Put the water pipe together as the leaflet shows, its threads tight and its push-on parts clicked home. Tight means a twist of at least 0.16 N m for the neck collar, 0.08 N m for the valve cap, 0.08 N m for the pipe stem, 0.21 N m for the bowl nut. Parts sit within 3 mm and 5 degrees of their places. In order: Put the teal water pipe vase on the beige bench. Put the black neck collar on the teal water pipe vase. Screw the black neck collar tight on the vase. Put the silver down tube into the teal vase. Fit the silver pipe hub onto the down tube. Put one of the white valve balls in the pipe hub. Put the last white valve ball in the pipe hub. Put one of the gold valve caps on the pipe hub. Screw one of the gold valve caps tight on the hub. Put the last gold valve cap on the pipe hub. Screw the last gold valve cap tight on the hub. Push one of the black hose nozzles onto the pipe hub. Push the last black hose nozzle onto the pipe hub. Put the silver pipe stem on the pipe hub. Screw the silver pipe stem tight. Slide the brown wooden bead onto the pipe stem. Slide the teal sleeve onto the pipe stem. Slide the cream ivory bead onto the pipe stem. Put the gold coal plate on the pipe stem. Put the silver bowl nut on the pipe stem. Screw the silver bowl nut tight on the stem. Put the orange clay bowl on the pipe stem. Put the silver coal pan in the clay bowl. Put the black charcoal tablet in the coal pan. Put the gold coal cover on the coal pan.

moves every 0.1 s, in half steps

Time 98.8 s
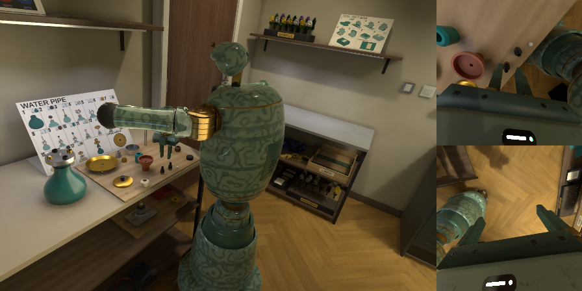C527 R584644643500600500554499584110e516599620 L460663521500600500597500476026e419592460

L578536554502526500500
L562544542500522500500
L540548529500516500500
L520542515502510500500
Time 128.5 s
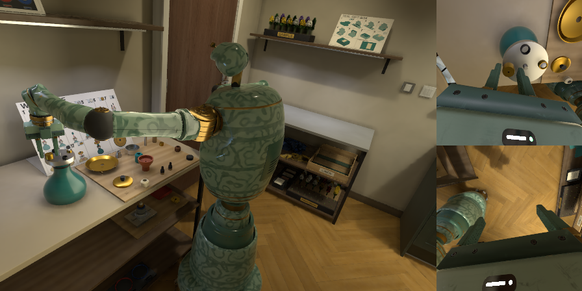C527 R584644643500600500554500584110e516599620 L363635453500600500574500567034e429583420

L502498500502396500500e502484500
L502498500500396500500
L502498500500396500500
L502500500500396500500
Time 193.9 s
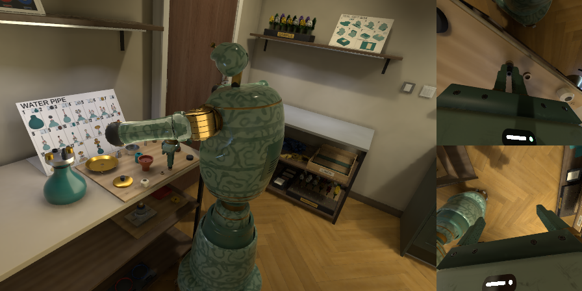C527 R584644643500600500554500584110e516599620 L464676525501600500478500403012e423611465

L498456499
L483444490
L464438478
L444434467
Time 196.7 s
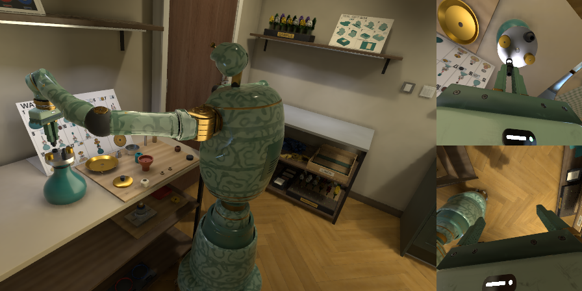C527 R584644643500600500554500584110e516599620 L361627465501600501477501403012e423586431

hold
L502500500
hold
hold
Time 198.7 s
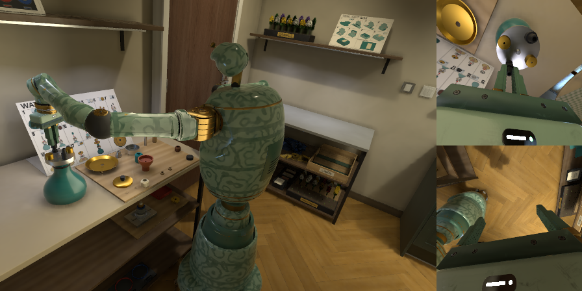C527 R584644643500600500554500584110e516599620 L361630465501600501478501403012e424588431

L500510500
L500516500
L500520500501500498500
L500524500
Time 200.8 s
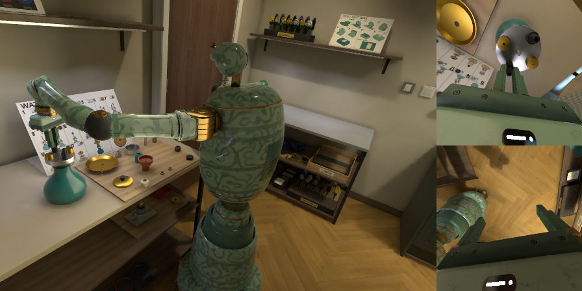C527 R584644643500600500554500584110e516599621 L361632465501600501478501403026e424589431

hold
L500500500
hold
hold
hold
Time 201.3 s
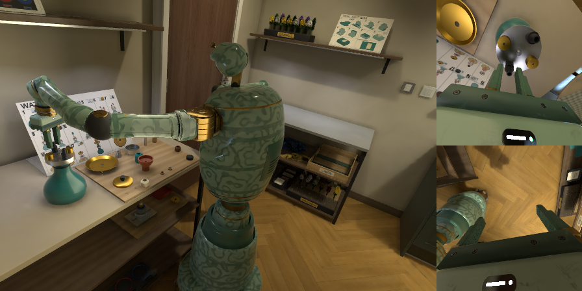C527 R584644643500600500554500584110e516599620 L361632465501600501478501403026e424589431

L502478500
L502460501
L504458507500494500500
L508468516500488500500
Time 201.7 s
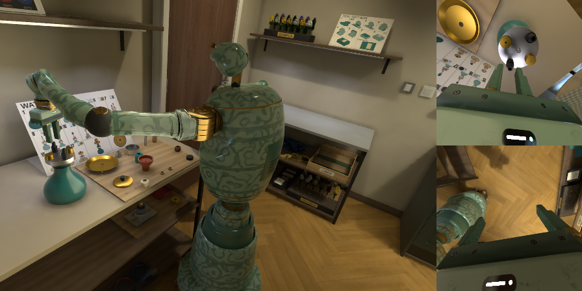C527 R584644643500600500554500584110e516599620 L361626466501600501479501402026e423586432

L517484533500478500500
L524498547500470500500
L530504561500466500500
L534508570500464500506
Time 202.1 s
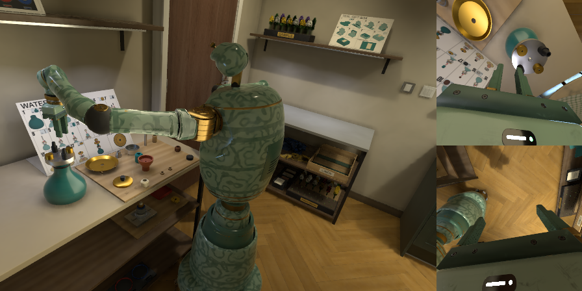C527 R584644643500600500554500584110e516599620 L366624476501600501500501400026e423585433

L538510575500464500500
L537510573500464500500
L537510573502464500500
L537508573502462500500
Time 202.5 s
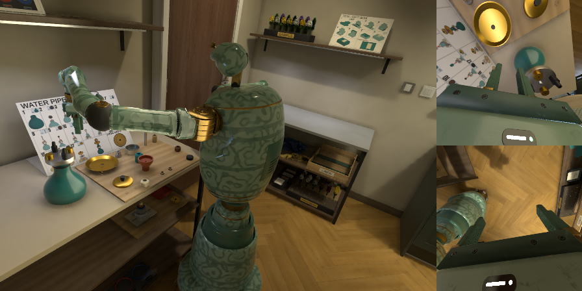C527 R584644643500600500554500584110e516599620 L374627493500600501528501404032e421584438

L537508573500462500500
L538508575500464500500e493488539
L538510575502464500500e493486545
L537510573502464500500
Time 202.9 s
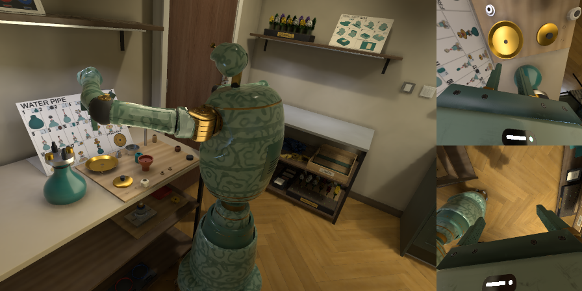C527 R584644643500600500554500584110e516599621 L382629509500600501554501416032e420582447

L537508573500464500500
L537510573500464500500
L535510574502464500500
L535510574502464500500
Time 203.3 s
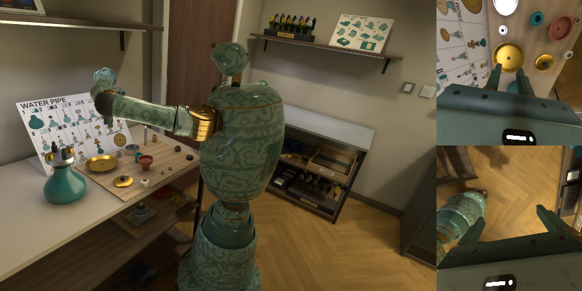C527 R584644643500600500554500584110e516599620 L390631526500600501575500434032e420580459

L537508573500464500500
L537508573500464500500
L537508573500464500500
L537508573500464500500
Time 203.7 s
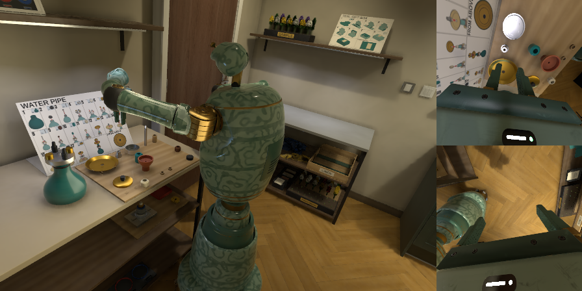C527 R584644643500600500554499584110e516599620 L398633542501600501590500457032e421579473

L537508573502464501500
L537510573502464501500
L537510573500464500500
L537508573500464500500e533494574
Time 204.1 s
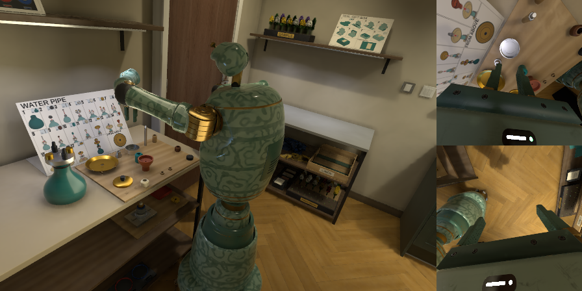C527 R584644643500600500554499584110e516599620 L407636559501600501599499484032e426578488

L537508573502464500500
L537508571502466501500
L533512564500466502500
L529514559500464500500
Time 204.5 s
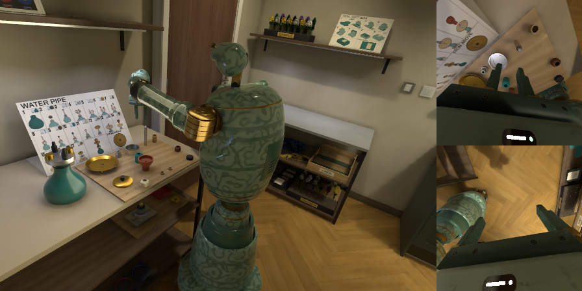C527 R584644643500600500554499584110e516599620 L415638574501600501599499512032e436579505

L522522544502470500500
L513532526502478501500
L505534511500486502500
L501526504
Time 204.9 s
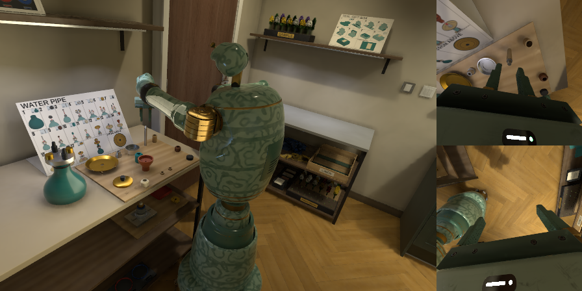C527 R584644643500600500554500584110e516599620 L418644581501600501595499530032e442584512

L502514501500500500500
hold
hold
L500500498
hold
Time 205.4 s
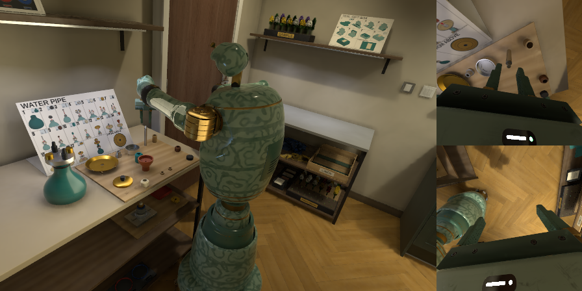C527 R584644643500600500554500584110e516599620 L418646581501600501595499530032e442585513

hold
L500514498
L500530498
L500542498
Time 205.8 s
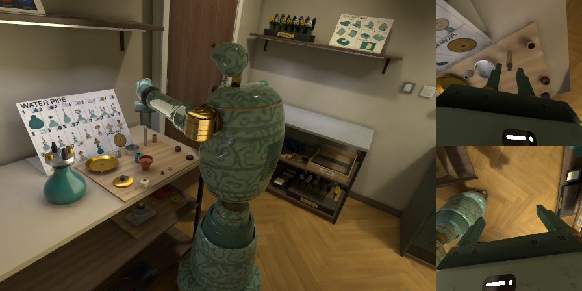C527 R584644643500600500554500584110e516599620 L418651581501600501595499530032e442587513

L502544500
L502542500
L500536500
L500528500
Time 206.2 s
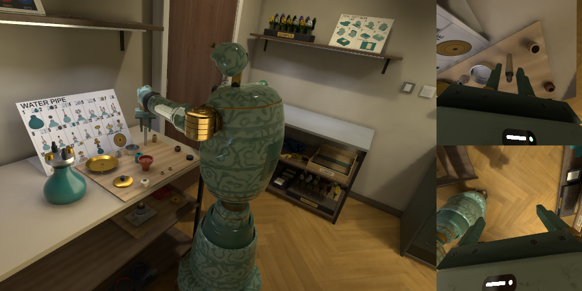C527 R584644643500600500554500584110e516599620 L418660581501600501595499530032e444593514

L502520500
L502510500
hold
hold
L500498500500500500468
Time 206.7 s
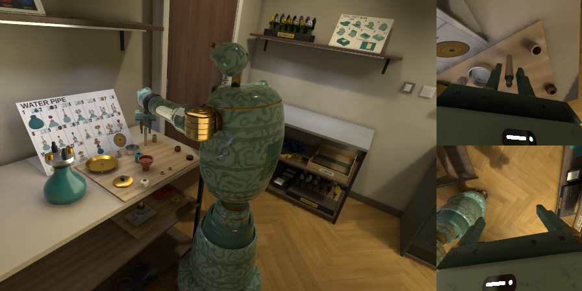C527 R584644643500600500554500584110e516599620 L418662581501600501595499530032e444595514

hold
hold
hold
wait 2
L501480498
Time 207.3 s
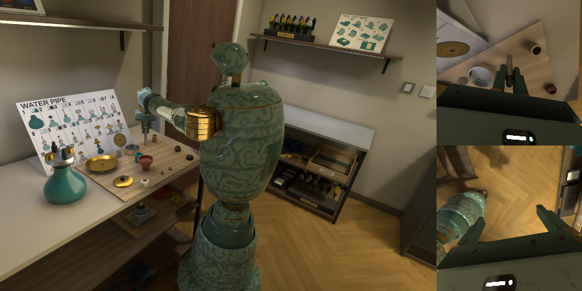C527 R584644643500600500554500584110e516599620 L418662581501600501595499530015e444595514

L501460498500498500500e489468490
L498452490500490500500
L493452479500482500500
L483458459502474500500
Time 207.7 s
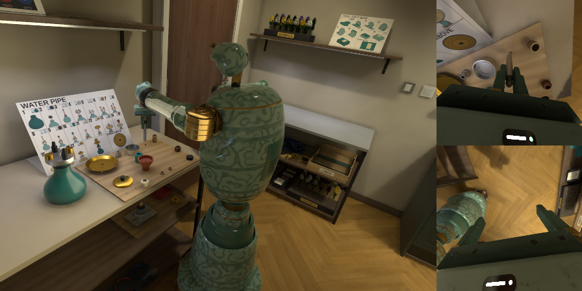C527 R584644643500600500554500584110e516599621 L417653579500600501593500537015e440587510

L476468440500468498500
L472470429500464498500
L471468425500464498500
L473466424500466498500e467456428
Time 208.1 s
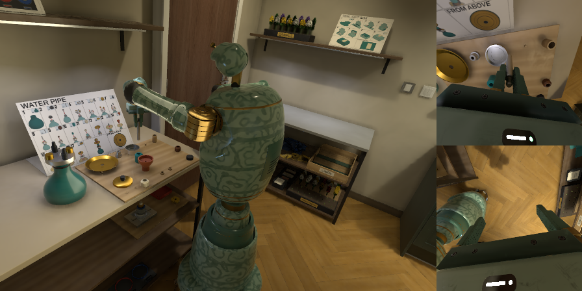C527 R584644643500600500554500584110e516599621 L411646565500600502580499559015e429579495

L471468425500466498500
L470468423498464499500
L470468423498464500500
L470468423500464500500
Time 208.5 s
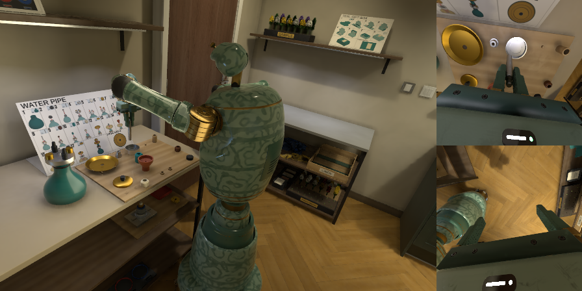C527 R584644643500600500554500584110e516599621 L404639549500600501562499578015e424571479

L470468423500464498500
L470466423500464498500
L468466423500464500500
L470468423498464500500
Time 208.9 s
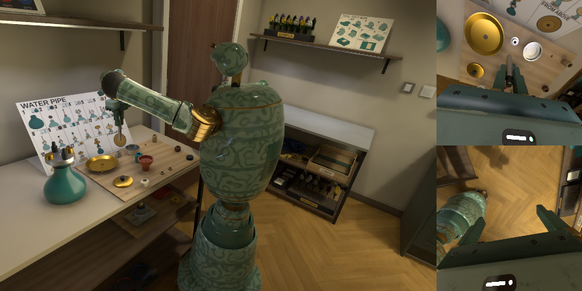C527 R584644643500600500554500584110e516599621 L397632532500600502538498592015e423565464

L470468423498464499500
L471468425500464500500
L471468425500466500500e506492441
L469468425500466500500e507496445
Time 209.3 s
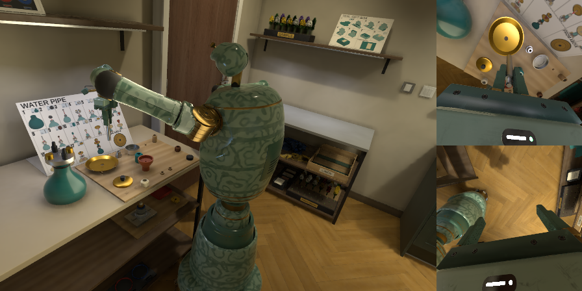C527 R584644643500600500554500584110e516599621 L391625516500600502512498599015e424562450

L469468425498464500500e509496448
L471468425498464500500e508502450
L470466423500464500500e508506450
L470468423500466500500e511500456
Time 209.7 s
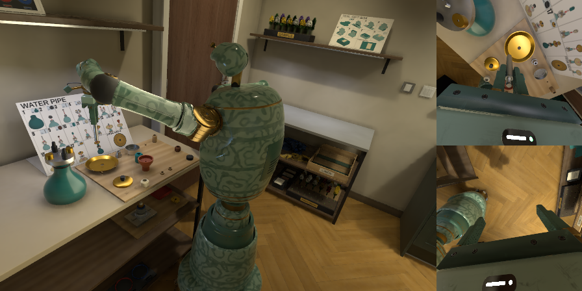C527 R584644643500600500554500584110e516599621 L384618499500600502485498599015e426563438

L471468425500466500500e509502463
L471468427498464499500e511506464
L469470425498464500500
L468476423500466500500
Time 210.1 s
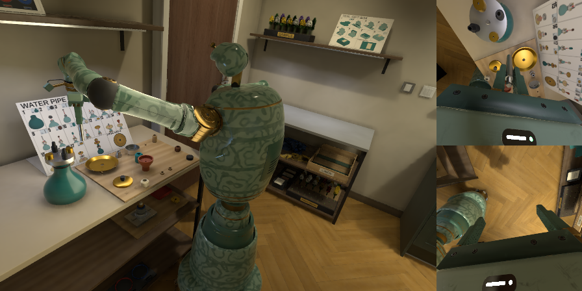C527 R584644643500600500554500584110e516599621 L377612482500600501459499591015e428563430

L470480423500466500500
L471488427498464500500e506516476
L475494434498464500500e503516481
L480504447500470500500e504508484
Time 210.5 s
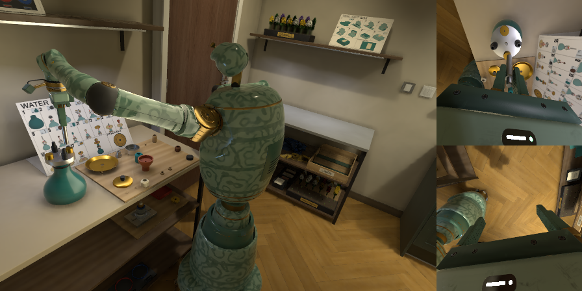C527 R584644643500600500554500584110e516599620 L370609466500600501436499577015e430565425

L486508460500474500500
L492514477498484500500
L496516491
L499512496500498502500
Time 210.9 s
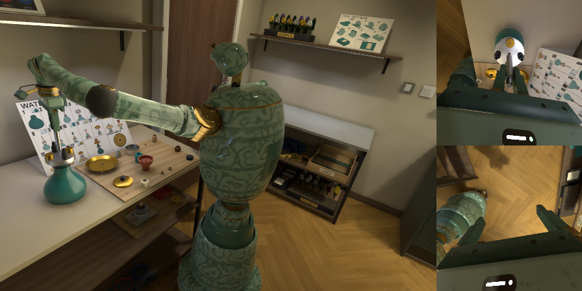C527 R584644643500600500554500584110e516599620 L368612461500600501427499568015e430567423

hold
hold
hold
hold
hold
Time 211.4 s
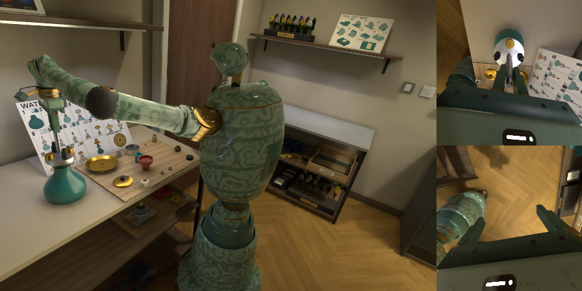C527 R584644643500600500554500584110e516599620 L368613460499600501426499568015e430567422

L500500500
L500504500500500498500
L502508500
L502508500
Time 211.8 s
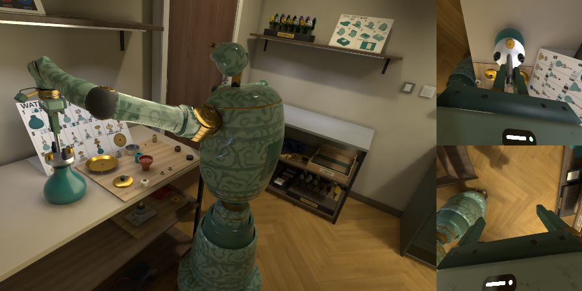C527 R584644643500600500554500584110e516599620 L368615460500600501426500568015e430568423

L502508500
L500508500
L500506500
L502506500
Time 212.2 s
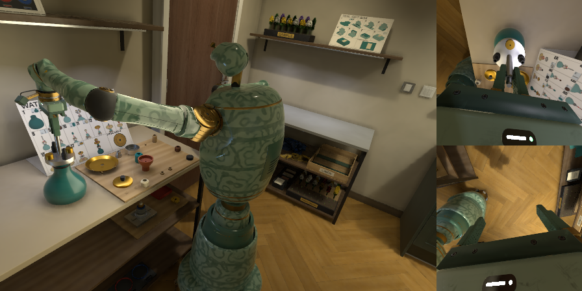C527 R584644643500600500554500584110e516599620 L368616460500600501426500568016e430569423

L502506500
L500498500
hold
hold
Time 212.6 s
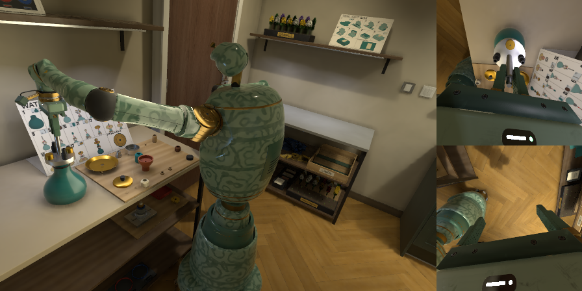C527 R584644643500600500554500584110e516599620 L368616460500600501426500568015e430569423

hold
hold
hold
L500498500500516502500
L500500500500536502500
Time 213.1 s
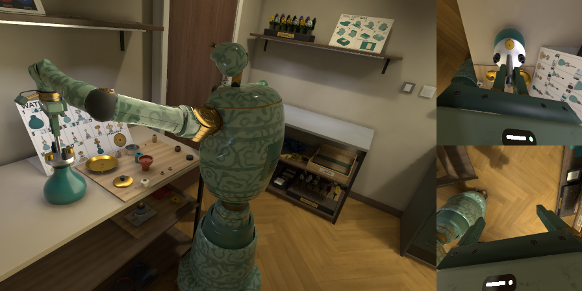C527 R584644643500600500554500584110e516599620 L368616460500600501433499574015e430569422

L500500500500562500500
L500500500500588500500
L500500500500598500500
L500500500500598500500
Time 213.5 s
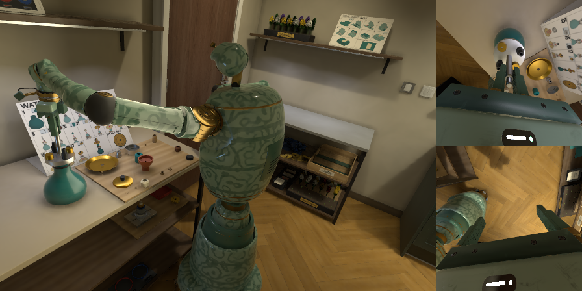C527 R584644643500600500554500584110e516599620 L368617460500600501492499600015e429572422

L500500500500598500500
L500498500500600500500
L500498500500600500500
L500498500500600500500
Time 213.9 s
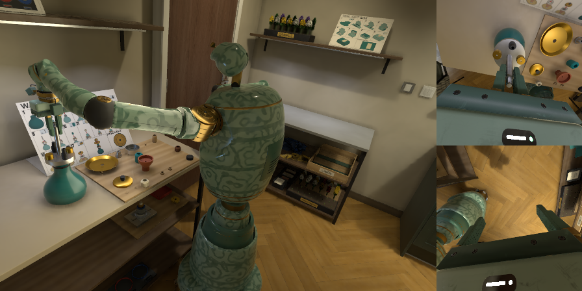C527 R584644643500600500554500584110e516599620 L368617461500600501563499578015e429575422

L500498500500600502500e498504499
L500498498500600502500
L500498498500600500500
L500498500500600500500
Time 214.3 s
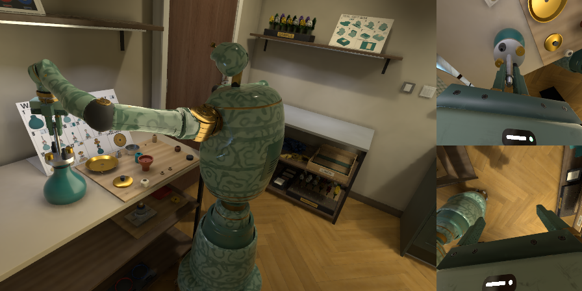C527 R584644643500600500554500584110e516599620 L368617461500600501599499512015e428577422

L500498500500600502500
L500498498500600502500
L500498498500600502500
L498498499499598502500
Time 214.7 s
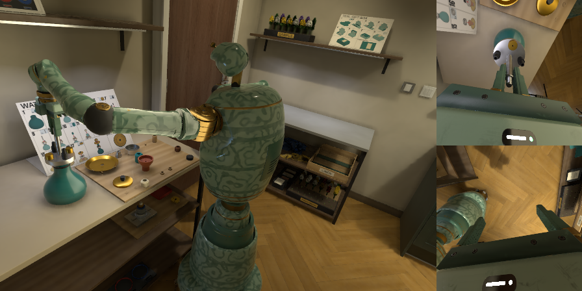C527 R584644643500600500554500584110e516599620 L368617461500600501580500439015e428580422

L498498499499598502500
L498498499500600502500
L498498500500600502500
L498498500499598502500
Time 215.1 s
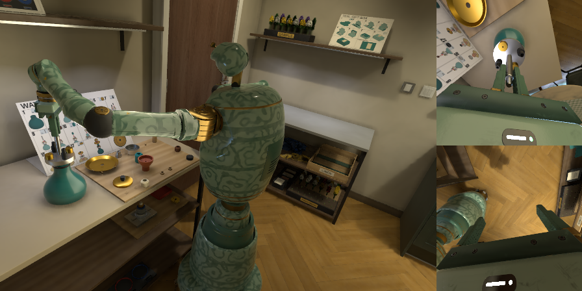C527 R584644643500600500554500584110e516599620 L368617460501600501516501401015e427583423

L498496500500600502500
L498496500500600502500
L500496500499600502500
L500496500499592502500e497504503
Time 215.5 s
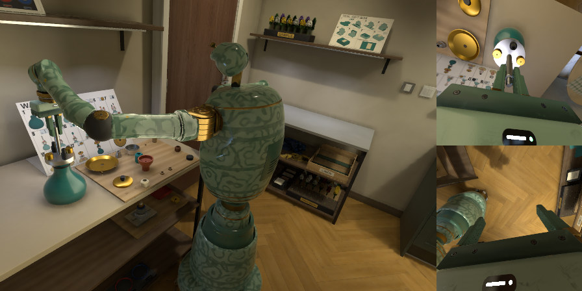C527 R584644643500600500554500584110e516599620 L368617460500600501444501417015e426586424

L498496500500558502500
hold
hold
hold
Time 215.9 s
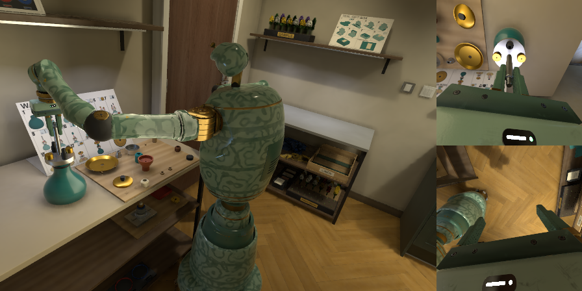C527 R584644643500600500554500584110e516599620 L368617460501600501430501428015e426586424

L500498500500500500500
hold
hold
L500498500
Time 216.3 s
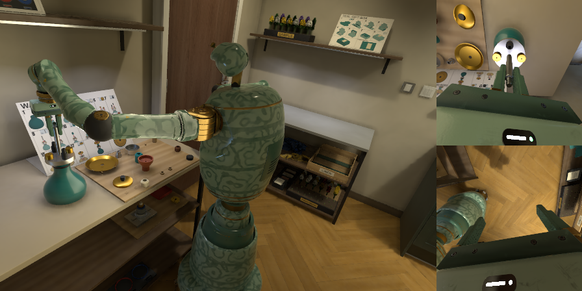C527 R584644643500600500554500584110e516599620 L368617460501600501430501429015e426586424

L500498500500498500513
hold
hold
hold
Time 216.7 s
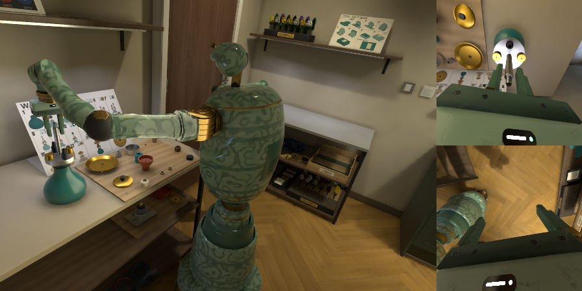C527 R584644643500600500554500584110e516599620 L368617460501600501430501428028e426586424

L502500500500482500500
L500498500500442502500
L500498500500408502500
L500498500500394500500
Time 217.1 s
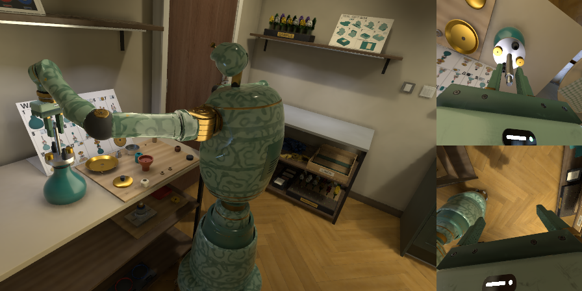C527 R584644643500600500554500584110e516599620 L368617460500600501473501404028e427585423

L502498500500394500500
L502500500500394500500
L502500500500394500500
L500498500500394500500
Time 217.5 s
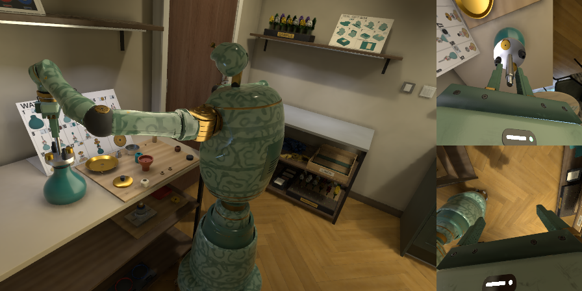C527 R584644643500600500554500584110e516599620 L368617461500600501552501414028e427582423

L500498500502394500500
L502500500502394500500
L501500498500394500500
L502498500500394500500
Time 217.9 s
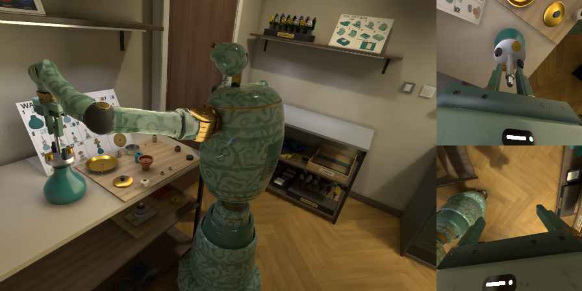C527 R584644643500600500554500584110e516599620 L368617460500600501598500479028e428579422

L502498500500394500500
L501500498500394500500
Re500500500 L502500500500396500500e504480499
L500498500500394500500
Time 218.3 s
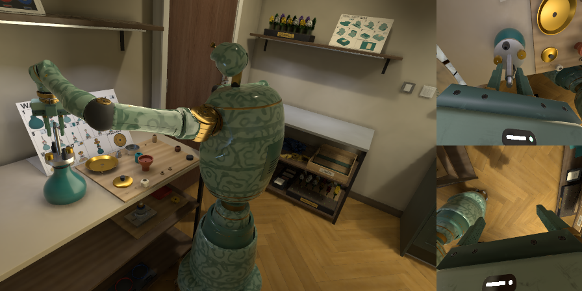C527 R584644643500600500554500584110e516599620 L368617460500600501583500556028e429576422

L500498500500394500500
L502500500502394500500
L502498500502394500500
L502498500500394500500
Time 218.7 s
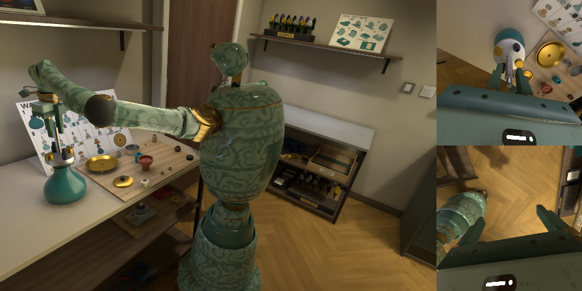C527 R584644643500600500554500584110e516599620 L368617460500600501515499599028e429573422

L500498500500394500500
L500500500500394500500
L502500500500394500500
L502498500500394500500e503480503
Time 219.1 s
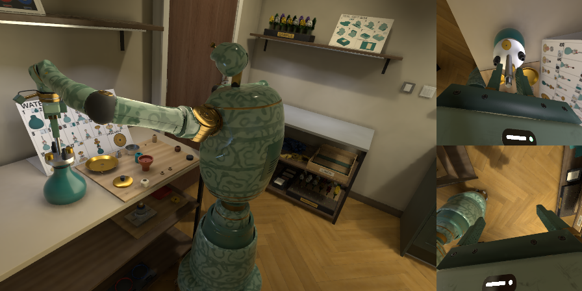C527 R584644643500600500554500584110e516599620 L368617461500600501439500579028e429571422

L502498500500412500500
L502498500500454500500
L502500500500488500500
hold
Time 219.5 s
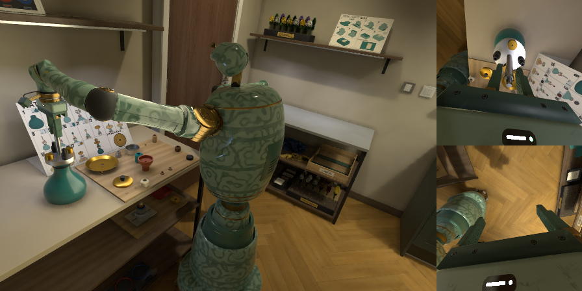C527 R584644643500600500554500584110e516599620 L368617460500600500417500556028e430568423

L500498500500500500471
hold
hold
hold
